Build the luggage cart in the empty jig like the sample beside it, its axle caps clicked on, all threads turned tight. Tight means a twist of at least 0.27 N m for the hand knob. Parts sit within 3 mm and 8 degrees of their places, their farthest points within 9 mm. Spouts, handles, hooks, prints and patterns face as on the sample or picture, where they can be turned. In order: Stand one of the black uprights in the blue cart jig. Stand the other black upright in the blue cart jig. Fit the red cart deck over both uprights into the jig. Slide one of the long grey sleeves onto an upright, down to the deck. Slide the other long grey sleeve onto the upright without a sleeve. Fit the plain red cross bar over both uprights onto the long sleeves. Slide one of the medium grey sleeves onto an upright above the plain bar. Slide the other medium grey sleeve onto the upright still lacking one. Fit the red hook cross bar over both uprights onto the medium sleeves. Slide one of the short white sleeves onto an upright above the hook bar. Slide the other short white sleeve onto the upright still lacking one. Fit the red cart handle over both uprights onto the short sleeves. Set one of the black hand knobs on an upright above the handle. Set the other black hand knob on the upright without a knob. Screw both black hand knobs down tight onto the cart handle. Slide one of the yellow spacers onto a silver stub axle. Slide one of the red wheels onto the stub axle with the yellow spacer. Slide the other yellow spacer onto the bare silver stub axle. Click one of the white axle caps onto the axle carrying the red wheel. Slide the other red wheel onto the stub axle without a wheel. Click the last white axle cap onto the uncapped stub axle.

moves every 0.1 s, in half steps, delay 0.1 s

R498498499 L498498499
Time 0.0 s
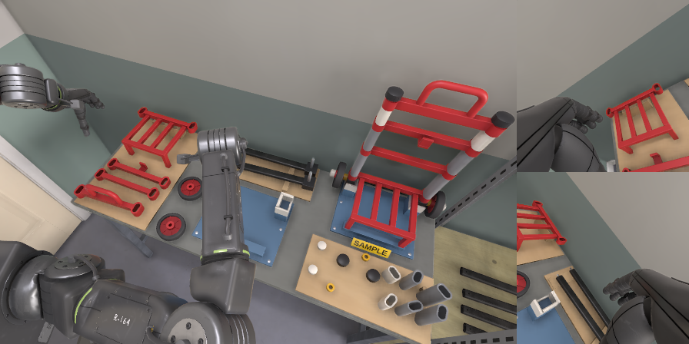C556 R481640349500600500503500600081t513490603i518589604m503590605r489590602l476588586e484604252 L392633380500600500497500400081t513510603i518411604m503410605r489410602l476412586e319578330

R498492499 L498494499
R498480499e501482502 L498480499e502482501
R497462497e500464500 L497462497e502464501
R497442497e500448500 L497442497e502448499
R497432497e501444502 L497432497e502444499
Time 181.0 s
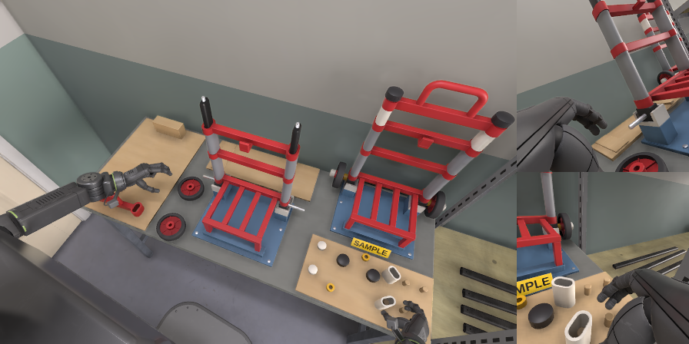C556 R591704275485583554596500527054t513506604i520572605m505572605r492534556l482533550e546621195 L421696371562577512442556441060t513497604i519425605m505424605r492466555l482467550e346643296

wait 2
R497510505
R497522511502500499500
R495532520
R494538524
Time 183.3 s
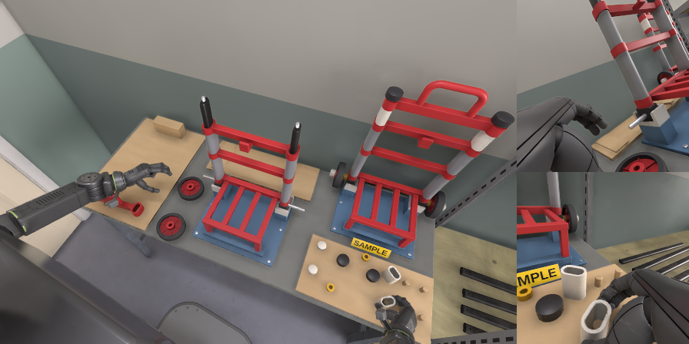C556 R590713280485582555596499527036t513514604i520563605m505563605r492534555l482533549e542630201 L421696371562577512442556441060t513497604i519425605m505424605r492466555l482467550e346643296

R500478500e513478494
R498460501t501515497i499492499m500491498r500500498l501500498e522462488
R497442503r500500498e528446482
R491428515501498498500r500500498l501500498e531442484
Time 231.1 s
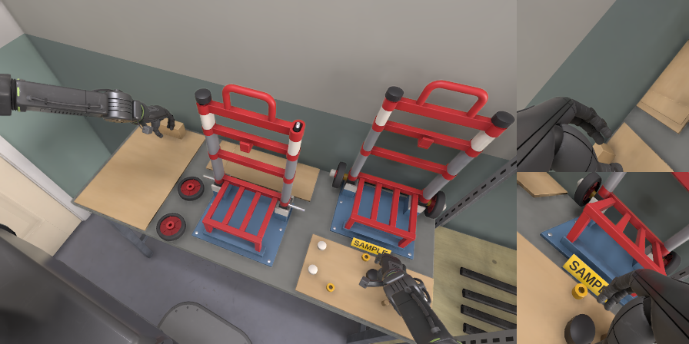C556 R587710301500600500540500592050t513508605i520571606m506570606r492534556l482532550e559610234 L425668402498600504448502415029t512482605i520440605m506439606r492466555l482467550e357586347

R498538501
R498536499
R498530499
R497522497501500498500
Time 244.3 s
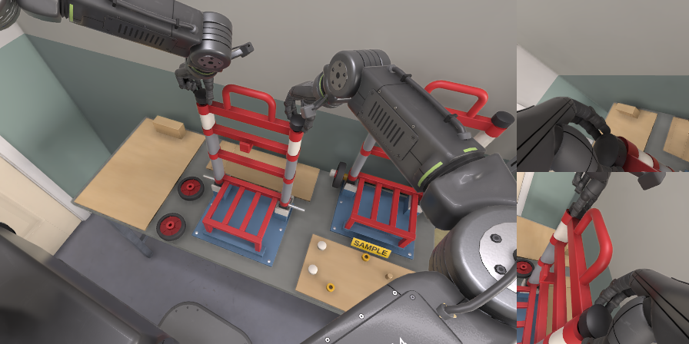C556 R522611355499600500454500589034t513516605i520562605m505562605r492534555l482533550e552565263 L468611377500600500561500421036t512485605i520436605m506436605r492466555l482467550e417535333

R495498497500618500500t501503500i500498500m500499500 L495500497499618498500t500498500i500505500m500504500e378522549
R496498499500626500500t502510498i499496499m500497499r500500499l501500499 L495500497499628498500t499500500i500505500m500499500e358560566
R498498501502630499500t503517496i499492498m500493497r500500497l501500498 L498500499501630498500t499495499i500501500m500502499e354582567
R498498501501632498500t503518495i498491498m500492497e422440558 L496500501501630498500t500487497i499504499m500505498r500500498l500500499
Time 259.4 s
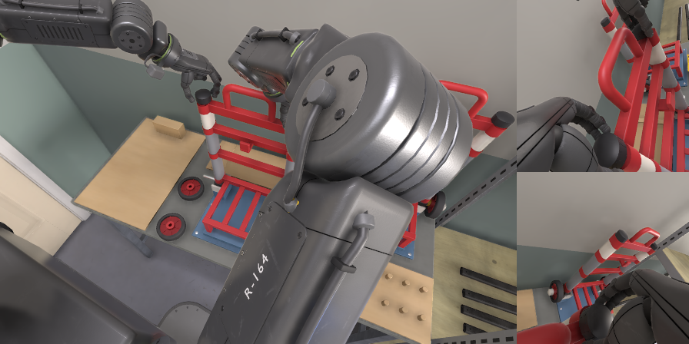C556 R522611355500600499589501545044t512511605i520567605m506568606r492534549l482533545e526540277 L468611376499600499420498441043t513489605i520433605m506433605r492466549l482466544e377552347

R501496498502360501500i500501500r500500503l500500502 L501498498502358499500
R499498498502360501500l500500503 L500498500504358499500l501501502e607448482
R498498499502358501500t500501500r500500502 L498498501504358499500r500500502l501501503e624450476
R499498498502360501500 L498498499502358501500e644440456
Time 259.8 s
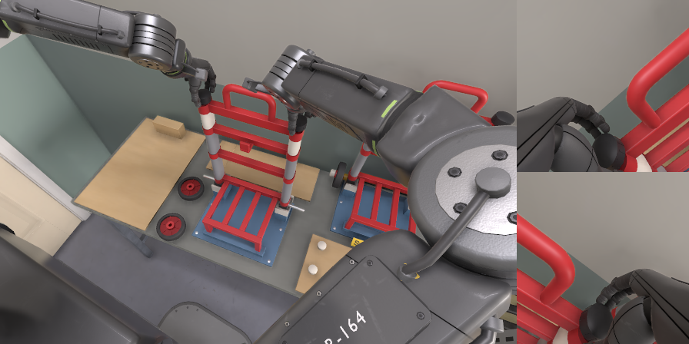C556 R522611355500600498532502595045t512510605i520568605m506568605r492534552l482533548e543548265 L468611377500600499484499401044t513489605i520432605m506432605r492467554l482467548e391544344

R501498498502362501500r500500502 L497496497502362501500r500500502e651446444
R501498498504372501500r500500502l501500501 L497496497502370501500l500500501e642464444
R502498499505396503500 L499494496502394501500e615482451
R498498501503424503500 L497496497500424500500l500500501e587492463
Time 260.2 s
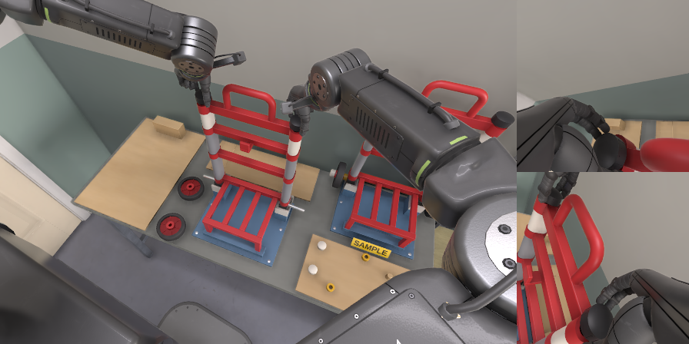C556 R522611355501600499469502595045t512511605i520568605m506568605r492534554l482533549e550558262 L468611377501600500547500412044t513489605i520432605m506432605r492467556l482468549e408537338

R496498499502456501500r500500501 L495498497500456500500
hold
R493498498500492500500
Rl500499500
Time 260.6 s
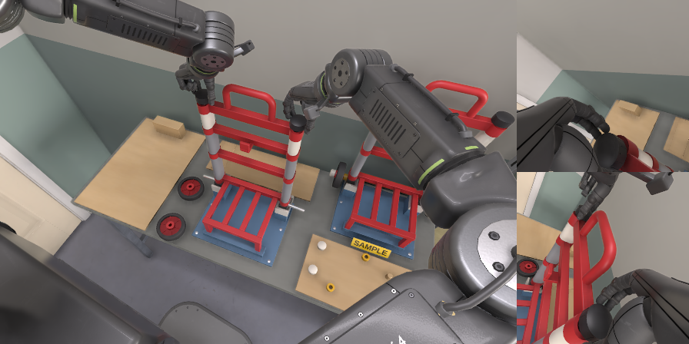C556 R522611355500600500445500584045t512511605i520568605m506568605r492534555l482533550e552565264 L468611377501600500569500427044t513489605i520432605m506432605r492467556l482468550e419536333

hold
L499500498
hold
hold
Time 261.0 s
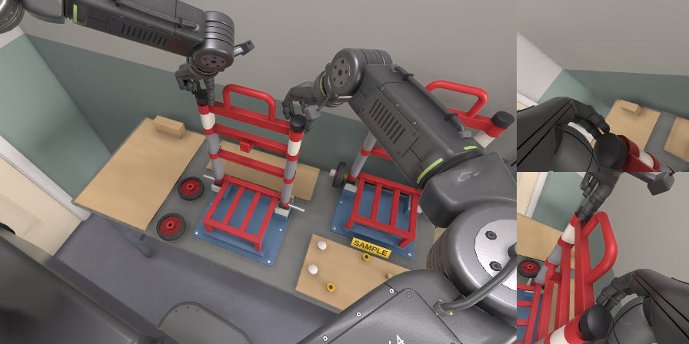C556 R522611355500600500445500583045t512511605i520568605m506568605r492534556l482532550e552565264 L468611377500600500569500427044t513489605i520432605m506432605r492467556l482468550e419536333

R496498501 L496500499
R494498502
hold
hold
R498500499 L498500499
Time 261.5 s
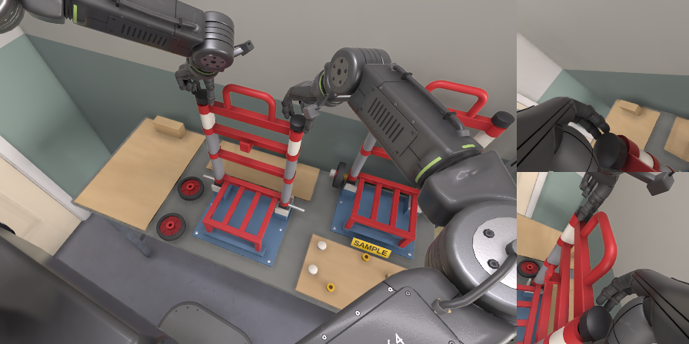C556 R522611355500600500445500583045t512511605i520568605m506568605r492534556l482532550e552565265 L468611377500600500568500427044t513489605i520432605m506432605r492467556l482468550e419536333

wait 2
R498498499500504500500t500504500i500495500m500495500 L498500499500502500500t500495500i500505500m500505500
R498498499500508500500 L498500499500508500500
R498498499500524500500t500505500i500495500m500495500 L496498499500522500500t500495500i500505500m500505500
R498498499499542498500t500505500i500495500m500495500 L496498499500542500500t500495500i500505500m500506500
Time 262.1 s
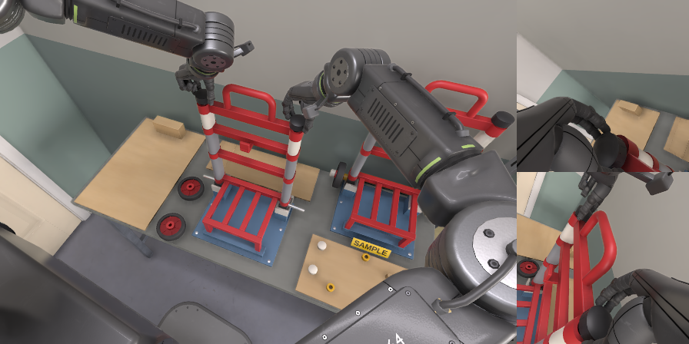C556 R522611355500600500446500584038t512514605i520564605m506565605r492534556l482532550e552565264 L468611377500600500568500426038t513486605i520436605m505436605r492467556l482468550e419536333

R497498497499574498500t500505500i500495500m500495500 L496498499500572500500t500496500i500505500e439494518
R495498497499600498500t500500499i500495500m500495500 L498498499500600500500t500499500i500505500m500503500
R495498497500618500500t501504499i500499500m500498500 L497500497500620500500t500495499i499501500m500502499e382522546
R496498499502626499500t502512498i499496499m499496499r500500499l500501499 L497500495499628498500t500488497i499503499m500505498r500500498l500499498e360560566
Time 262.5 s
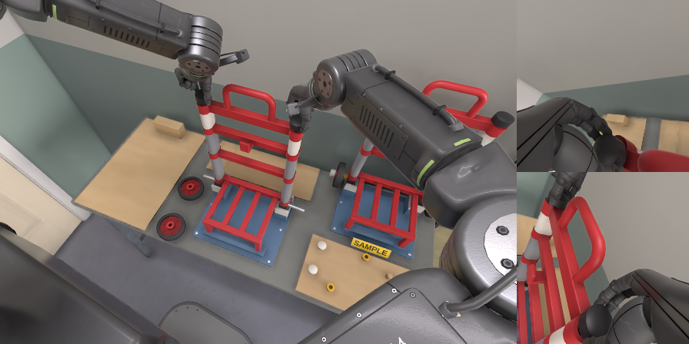C556 R522611355500600499485502599031t511516605i520559606m506560606r492534556l482532550e549554263 L468611377500600500533500405031t514484605i520441605m505440606r492467556l482468550e406535336

R498498499502630499500t503519496i499494498m499494497r500500497l501500498e441444542 L497500497499630498500t500482495i499506498m500508497l501500498e354580567
R498498501501632498500t504520495i499491498m500492497l501500498 L496498501501630498500i499508498m500510497r500500497l501500498
R500498500501632498500t504519495i499490498m500491497l501500498e426470571 L496498501501630498500t499483496i499509498m500511496l501500498
R499496498501632498500r500500498l501500498e409470580 L498498499501630498500r500500498
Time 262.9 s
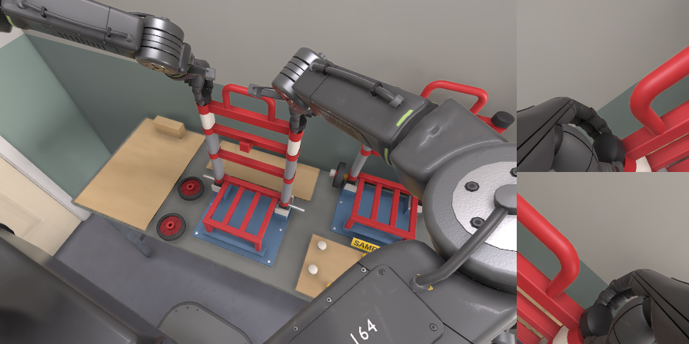C556 R522611355499600499545502589029t511519604i520560605m505560605r492534553l482533548e542547267 L468611377499600499471499404028t514481604i520441605m505439605r492467554l482467548e389544344

R499496498501632498500r500500498l500500498e398476583 L499498498501632498500r500500498l500500498
R499498496499630498500r500500498l500500498e391486582 L498498499501630498500i499507498m499510497r500500498l500500498
R499498496497622497500e380486577 L498498501501620498500
R499498496498608499500t504519495r500500498l500500498e373486567 L500498500501606496500r500500498l500499498
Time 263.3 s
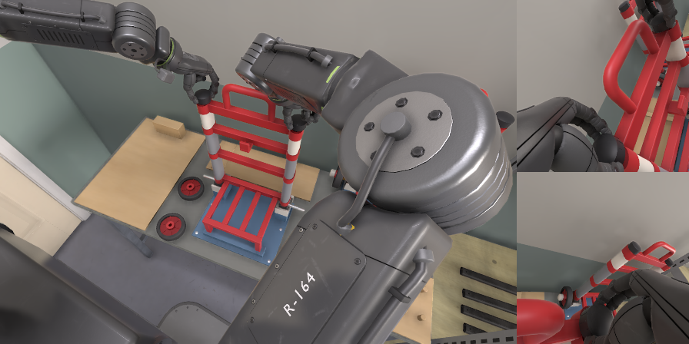C556 R522611355499600500596501529028t511519604i521560605m505559605r492533551l482533545e523542282 L468611376499600500411499455028t514481604i520441605m505440605r492467551l482467545e375557348

R497496497499574498500 L502496499499574496500
Re439496526
Ri498489497r500501498l500501499 Lt498483496r500499498l500499499
R501496496500504500500
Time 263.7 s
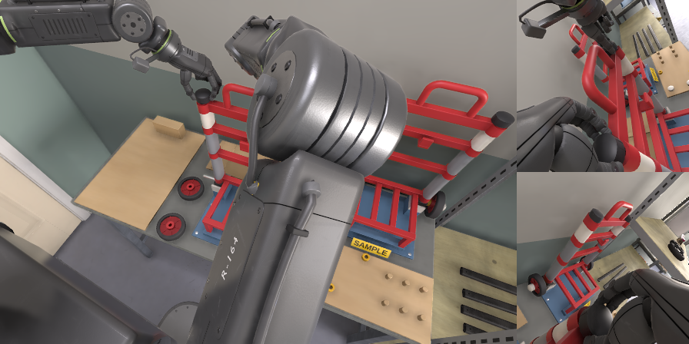C556 R522611355500600499600500490028t512519604i521560606m505560605r492533549l482533544e511540287 L468611377500600500400500492028t514481604i520441605m505440605r492467549l482466544e375563350

hold
L499498496
hold
Rt504519495r500501499l500501500
